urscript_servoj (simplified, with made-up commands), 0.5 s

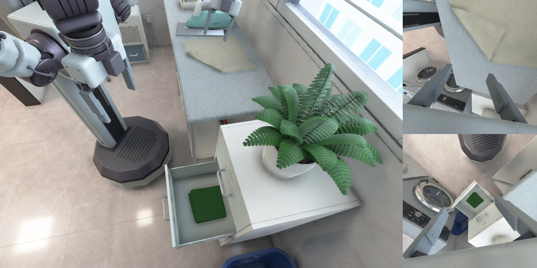R joints -20 146 51 107 -84 53 146, 405 -256 630, 0 0 -100, 0 100 0, 104. L joints 139 35 -138 84 -69 63 62, 500 251 551, -16 -39 -91, 93 24 -27, 76. Torso joints 539. Camera 694 -490 962, -17 53 -83, 94 34 2
right: servoj([-0.3567, 2.5555, 0.8817, 1.8725, -1.4616, 0.9224, 2.5525])
right: rq_move(0)
left: servoj([2.4265, 0.6142, -2.4031, 1.4594, -1.2001, 1.0996, 1.0768])
left: rq_move(69)
set_torso([0.539])

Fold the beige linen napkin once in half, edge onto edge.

right: servoj([-0.3550, 2.5572, 0.8806, 1.8700, -1.4639, 0.9247, 2.5489])
left: servoj([2.3134, 0.6722, -2.5323, 1.3069, -1.1637, 1.2655, 0.2967])
left: rq_move(86)
set_torso([0.538])
